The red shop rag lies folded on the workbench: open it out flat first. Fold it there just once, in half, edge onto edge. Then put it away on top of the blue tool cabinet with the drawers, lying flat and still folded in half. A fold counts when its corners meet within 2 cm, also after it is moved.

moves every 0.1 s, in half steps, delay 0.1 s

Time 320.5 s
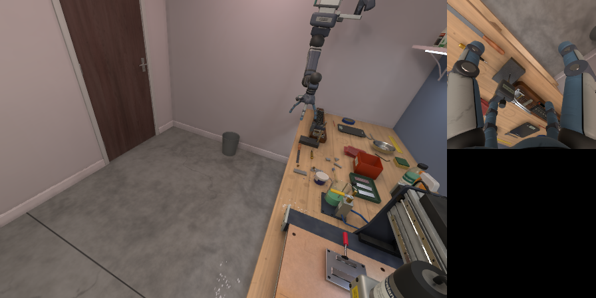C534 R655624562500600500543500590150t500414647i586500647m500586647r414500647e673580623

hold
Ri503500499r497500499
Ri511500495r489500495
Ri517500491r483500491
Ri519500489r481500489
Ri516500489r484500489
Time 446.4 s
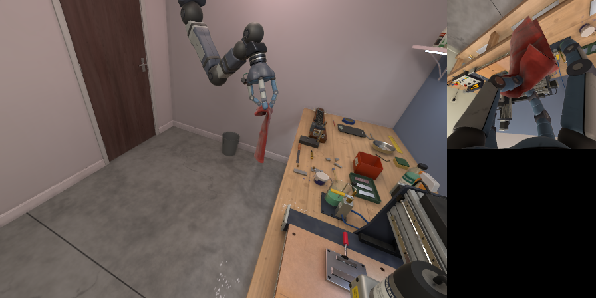C534 R543563415529587461592464487006t500492646i589500645m500514648r411500645e498554480

B492463492
B492459492
B491456492
B491454491
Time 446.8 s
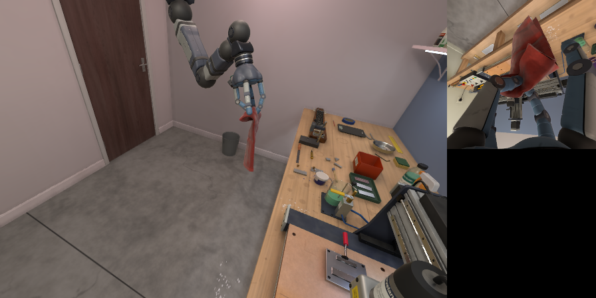C534 R529563400528587460592464485006t500492646i589500645m500514648r411500645e486554466

B490452491
B489449490
B489447490
B488445489
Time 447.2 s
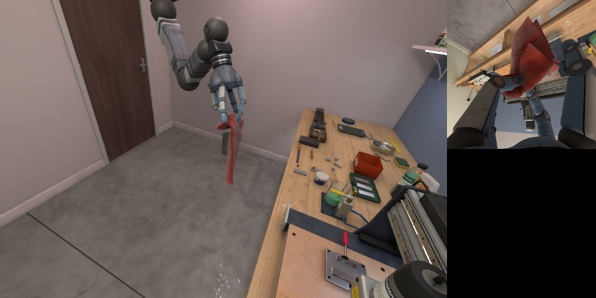C534 R509563381526587459592464482006t500492646i589500645m500514648r411500645e469554450

B488442489
B488440488
B487439488
B486437488
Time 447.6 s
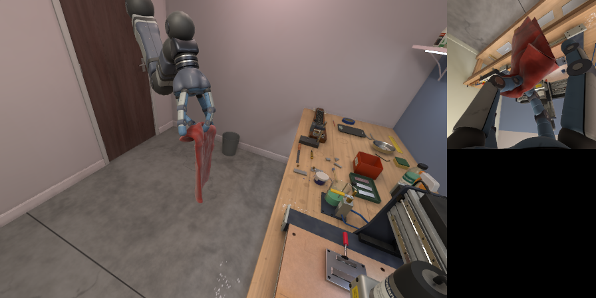C534 R486563360525587458591464479006t500492646i589500645m501514648r411500645e448554430

B486435487
B486434487
B486432487
B486431487
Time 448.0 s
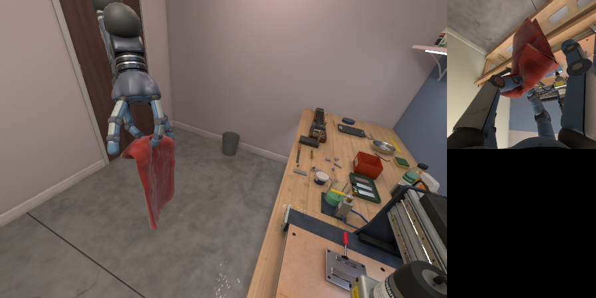C534 R458563338523587458590464475006t500492646i589500645m501514648r411500645e424554410

B485430486
B485430486
B485429486
B485428486
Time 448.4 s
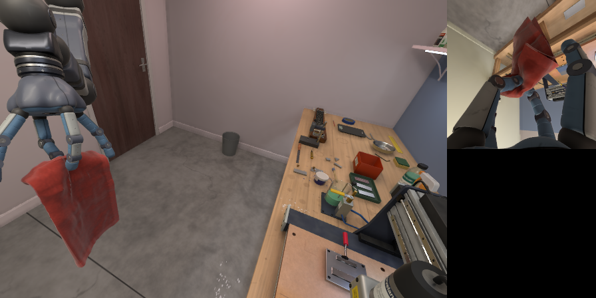C534 R428563315522587457589464472006t500492646i589500645m501514648r411500645e397554388

B485427486
B484427486
B484427486
B485427486
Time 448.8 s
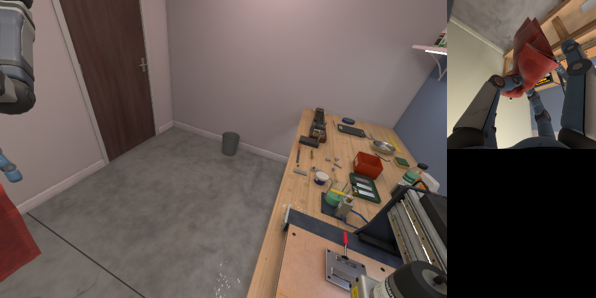C534 R396563292520587456588464468006t500492646i589500645m501514648r411500645e368554367

B485427486
B484427486
B484427486
B485428486
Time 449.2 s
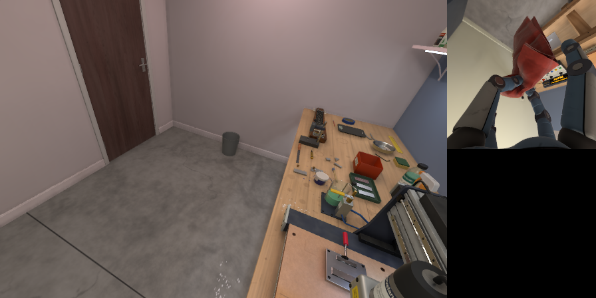C534 R362563271518587455586464464006t500492646i589500645m502514648r411500645e338554347

B485429486
B485430486
B485431486
B486432487
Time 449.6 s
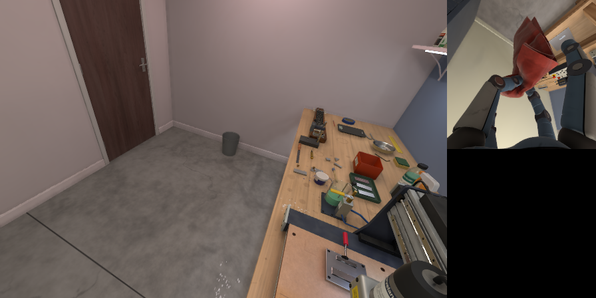C534 R329563252516587454584464460006t500492646i589500645m502514648r411500645e307554329

B486433487
B486435487
B487437488
B487438488
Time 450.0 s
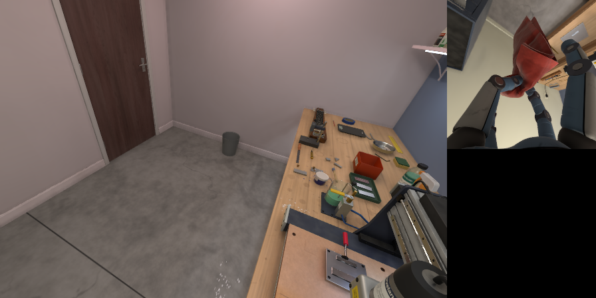C534 R297563235514587454583464457006t500492646i589500645m502514647r411500645e278554313

B487440488
B488442488
B489444489
B489446490
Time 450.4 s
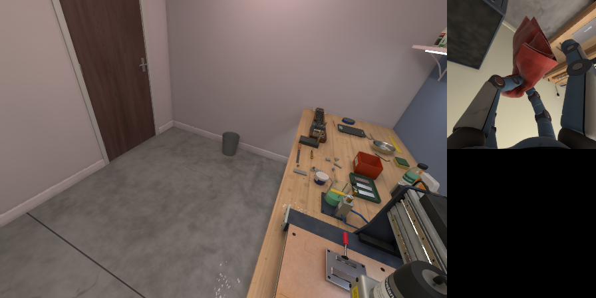C534 R268563222512587453581464454006t500492646i589500645m502514647r411500645e251554300

B489448490
B489450490
B490453491
B491456492
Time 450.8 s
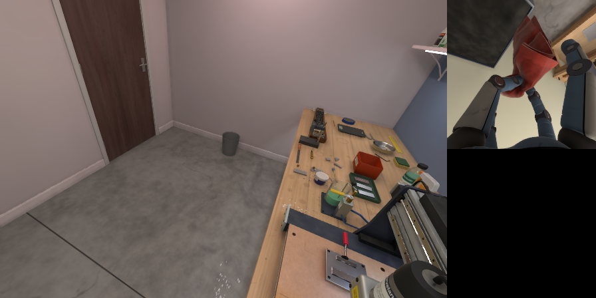C534 R242563211511587453580464451006t500492646i589500645m502514647r411500645e228554289

B492459492
B492461492
B493464493
B493467494
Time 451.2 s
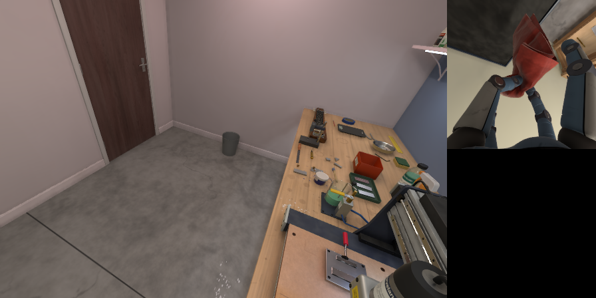C534 R222563203509587452578464449006t500492646i589500645m502514647r411500645e209554281

B494470494
B495473495
B495477495
B495480496
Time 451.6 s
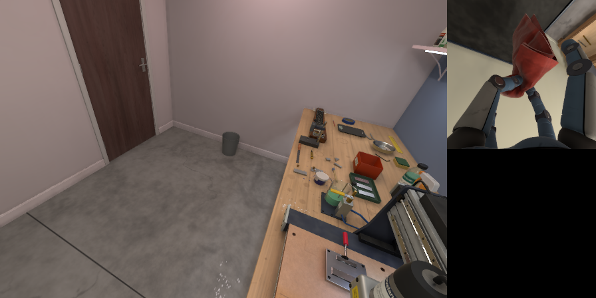C534 R207563197509587452578464448006t500492646i589500645m503514647r411500645e195554275

B496483497
B498486497
B498489498
B498492499
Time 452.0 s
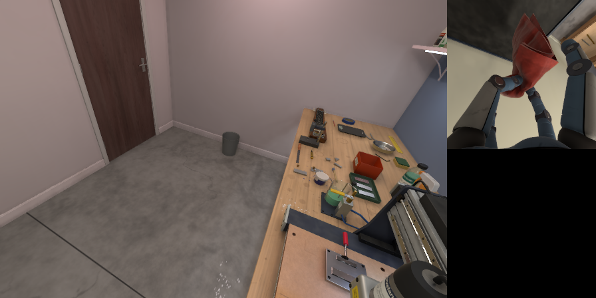C534 R199563194508587452577464447006t500492646i589500645m503514647r411500645e186554272

B499496499
hold
hold
hold
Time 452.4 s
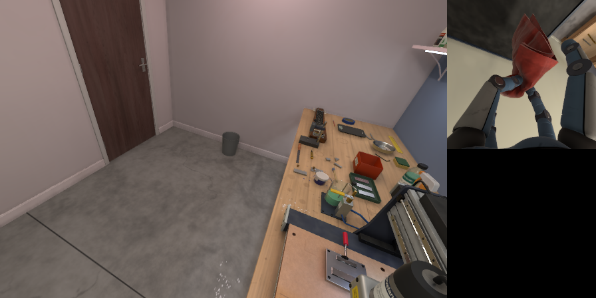C534 R197563194508587452577464447006t500492646i589500645m503514647r411500645e184554271

hold
hold
hold
hold
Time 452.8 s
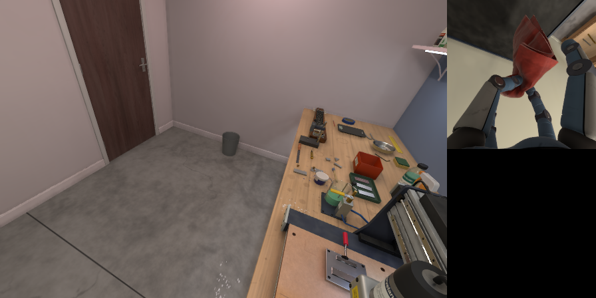C534 R197563194508587452577464447006t500492646i589500645m503514647r411500645e184554271

hold
E503501
E518507
E546516
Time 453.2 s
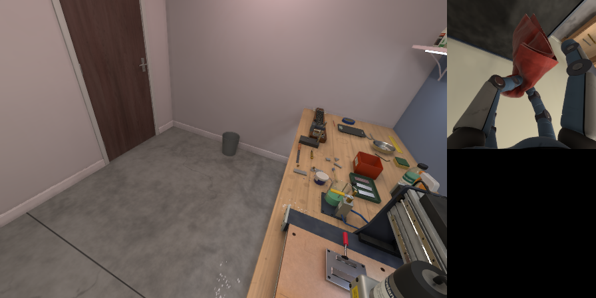C534 R197563194508587452577464447006t500492646i589500645m503514647r411500645e184554271

E580528
E610538
E631545
E639548
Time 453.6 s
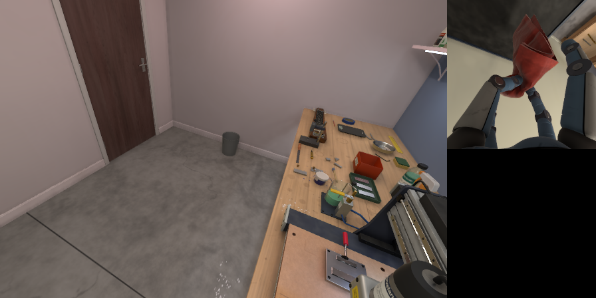C534 R197563194508587452577464447006t500492646i589500645m503514647r411500645e184554271

E635546
E617540
E588530
E553518
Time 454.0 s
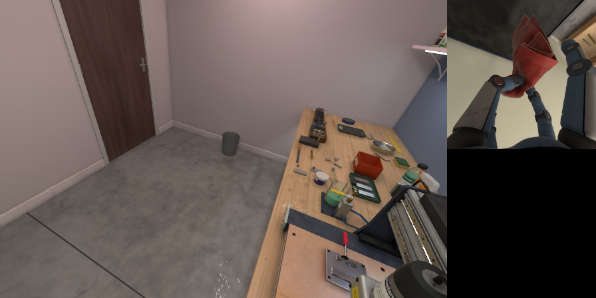C534 R197563194508587452577464447006t500492646i589500645m503514647r411500645e184554271

hold
hold
hold
hold
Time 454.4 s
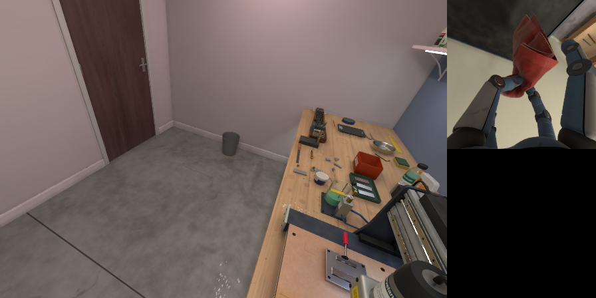C534 R197563194508587452577464447006t500492646i589500645m503514647r411500645e184554271

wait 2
R489528504508498503500
R475556508517496506500
R464566512521496509500
R457566515521494509500
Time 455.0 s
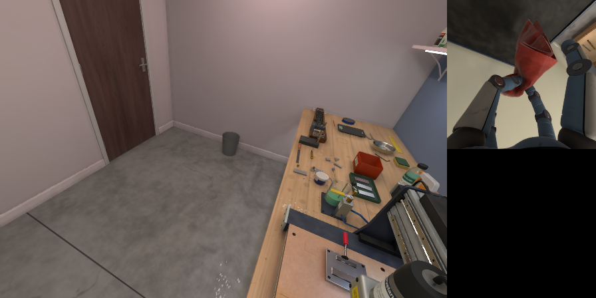C534 R194569195507591458578469446006t500492646i589500645m503513647r411500645e183555272

R444558522516494509500
R435546526507494508500
R429538528503494507500m498479488
R428534529503494507500
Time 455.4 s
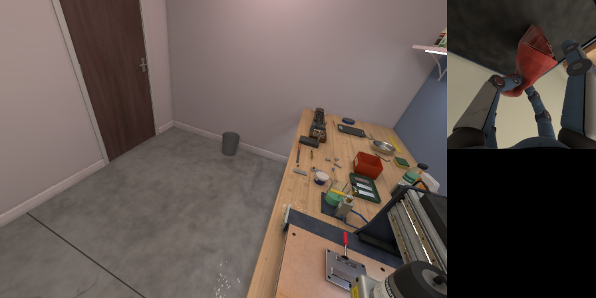C534 R182582200502595469583481447006t500491646i589500645m502513647r411500645e177559275

R427536527505494507500
R429540526509494507500
R432546525517494506500
R436552523523494504500
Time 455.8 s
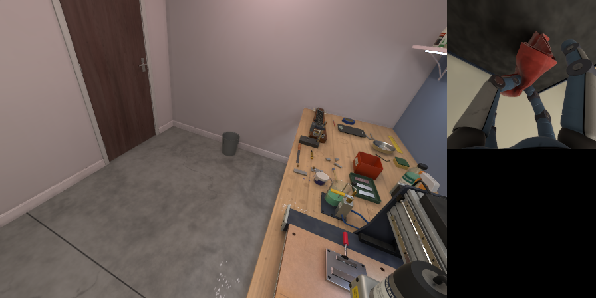C534 R166591206499596473586487450006t500491647i589500645m502513647r411500645e170564280

R437552521524494501500
R438554522526494500500
R438554522523492499500
R440554522519492499500
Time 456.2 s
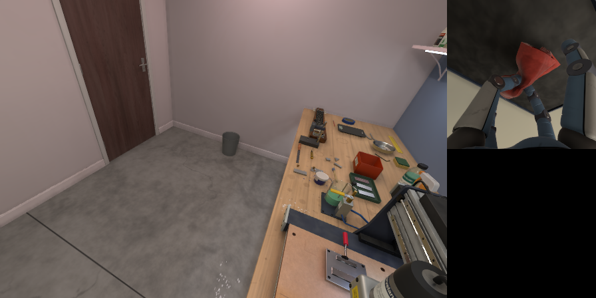C534 R152603212499600491588497453006t500491647i589500645m501512647r411500645e164562279

R439556524511494500500
R439556524502494499500
R439556524500492500500t500514492
R441554524499492503500
